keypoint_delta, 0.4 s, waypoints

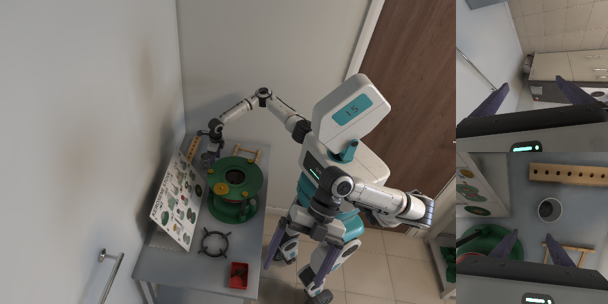R -22 1291 1196, 0 100 0, 29 0 96, 76. L 193 780 348, -31 83 -47, 95 24 -20, 128. Base. Camera 1398, 3 71 70, 100 -4 0

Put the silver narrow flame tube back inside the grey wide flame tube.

R443500557500500500500500500 L500500500 B500500500
